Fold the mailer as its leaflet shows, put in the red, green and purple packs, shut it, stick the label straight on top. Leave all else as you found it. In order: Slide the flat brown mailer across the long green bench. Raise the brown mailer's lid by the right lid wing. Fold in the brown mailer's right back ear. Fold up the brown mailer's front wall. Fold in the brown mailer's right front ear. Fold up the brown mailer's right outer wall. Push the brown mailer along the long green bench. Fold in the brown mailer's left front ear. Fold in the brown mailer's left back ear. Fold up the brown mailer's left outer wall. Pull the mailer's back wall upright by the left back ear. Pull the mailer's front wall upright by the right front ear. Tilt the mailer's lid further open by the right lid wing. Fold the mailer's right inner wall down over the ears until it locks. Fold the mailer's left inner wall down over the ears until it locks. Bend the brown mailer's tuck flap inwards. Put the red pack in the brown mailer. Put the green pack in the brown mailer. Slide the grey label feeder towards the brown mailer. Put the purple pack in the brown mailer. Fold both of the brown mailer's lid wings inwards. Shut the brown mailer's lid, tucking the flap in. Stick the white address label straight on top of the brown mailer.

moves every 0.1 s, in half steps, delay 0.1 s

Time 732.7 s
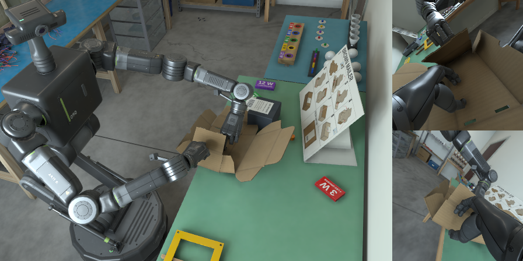C545 R483747453518592534544462581042t515516625i524573625m506574625r490540566l478539560e395725391 L512755479491600503545501589045t515483624i524423625m506424625r490460566l479461560e464695533

R483496467506500498500i500505500 Lm498491503
R478496458507500496500i500504500m500505501
R476502453506500498500i499500500
R477508454504500499500i500498500m500501500
R478512456m500499499
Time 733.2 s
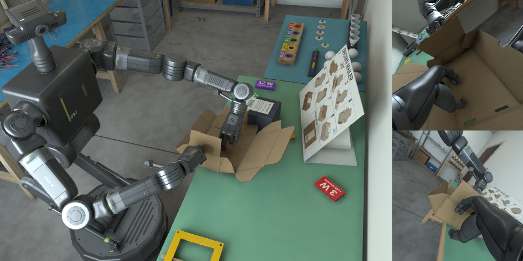C545 R479746446520590538543457580048t515516625i524579625m506581626r490540566l478539560e389727387 L512755479491600503545502589045t515483624i524423625m506423625r490460566l479461560e464695533

R479510457502500499500 Lt502503501
R479498457m500498500
R478486456m500498500
R481476459m500498500 Lm499491503
R486476468m500498500
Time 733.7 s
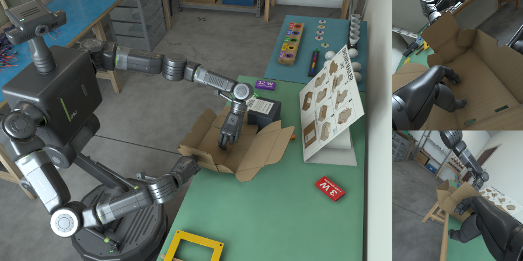C545 R474747437521590539543456579047t515516625i524577625m506579625r490540566l478539560e382727382 L512755479491600503545501589044t515482624i524423625m506423625r490460566l479461560e464695533

R492482481
hold
Lt502504500
hold
Lt502502501i500501500m499494503
R502496499 L498516504t501494500i500507500m500505501
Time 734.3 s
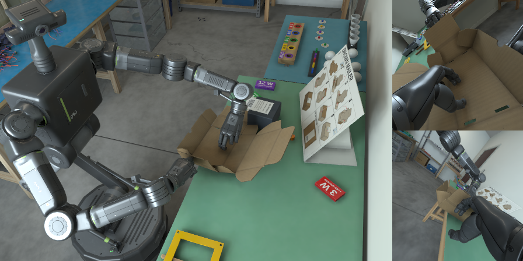C545 R471743431521590539543456579045t515516625i524577625m506577625r490540566l478539560e380726379 L512755479491600503545501589045t515483624i524423625m506423625r490460566l479461560e464695533

R500488497498500501500 L497506505t500489500i500512500m500511500
R499480496497502503500 L496484511t500488500i500512500m500512500e504488526
R496472495495502504500 L492460522t500488500i500512500m500513500e506478547
R492468496495504504500 L490438532499492498500t500491500i500506500m500511500e504474576
R490466495 L488434542493486498500t500496500i500505500m500505500e495480593
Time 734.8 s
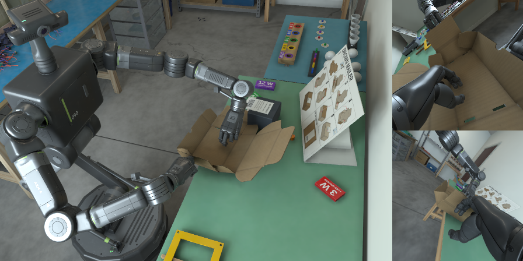C545 R472740430520591537544458579045t515516625i524577625m506577625r490540566l478539560e380725378 L511753480491599505545500589021t515471625i524437626m506435625r490460566l479461560e465694537

R489468493496504501500 L494448552486478496500t500499499i500502499m500501499
R494468492494502502500 L500466555482472494500t502483494i498510497m499508496r500500498l500499498
R494468492495502504500 L505480559481466493500t500499500i500501500m500501500r500500499l500499500
R495468494495502504500e506476485 L505482559479464494500t501490497i499505499m500505499r500500498l500500499
R494470492497504503500 L506484560479464494500t501485494i499507497m500507497r500500497l500500497
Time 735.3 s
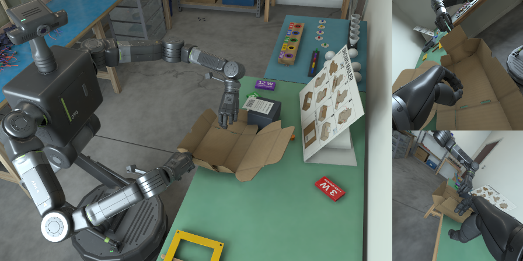C545 R470732428519593533547462580045t515516625i524577625m506577625r490540566l478539560e381720375 L511742493496600491525509596000t516460623i523445625m506444624r490460565l479460559e462692562

R492468491496504501500 L505482559479466494500t499504502i501497501m500498501r500500501l500500501
R492468491497504503500 L507484557481466493500t499509503
R492468491495502504500 L507486557481466493500r500500502l500500502
R495468491495502504500 L511492556479464494500r500500501e453496568
R494468492494502502500 L512498555478464492500
